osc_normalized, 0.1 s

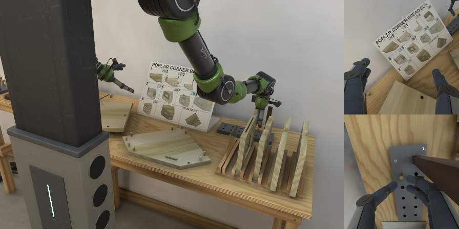R 694 -406 56, 0 0 -100, -100 -4 0, 18, tips 0 -18 145, 12 17 147, -12 17 146. L 501 205 233, 86 -33 -40, -50 -67 -54, 126, tips 0 75 145, 12 -74 147, -12 -74 147. Base. Camera -595 -559 654, 82 39 -42, 44 -90 2

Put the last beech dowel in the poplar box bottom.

[0.000, 0.001, -0.016, 0.000, 0.000, 0.000, 0.72, 0.000, 0.000, 0.000, 0.000, 0.000, 0.000, 0.000, 0.000, 0.000, 0.000, 0.000, 0.000, 0.000, 0.000, 0.000, -1.00, 0.000, 0.000, 0.000, 0.000, 0.000, 0.000, 0.000, 0.000, 0.000, 0.000, 0.000, 0.000]
